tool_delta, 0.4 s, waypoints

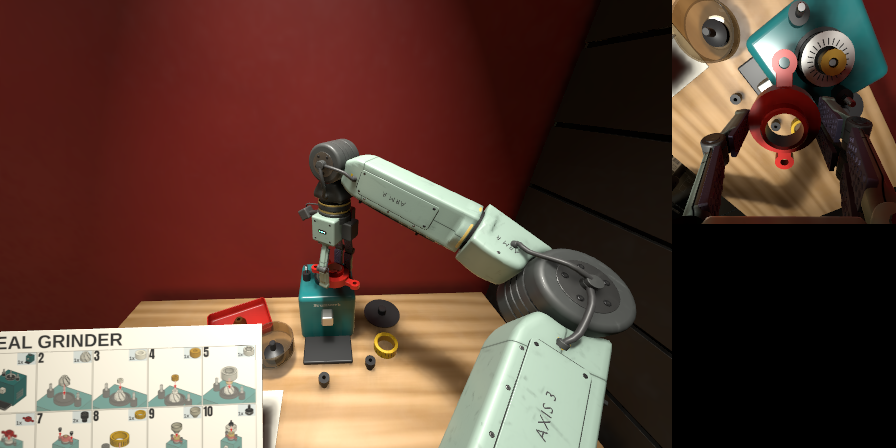R -4 350 430, -1 100 -1, 54 1 84, 64. Base. Camera 577, 0 47 88, 100 0 0

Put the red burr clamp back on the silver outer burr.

R549541481499500441493
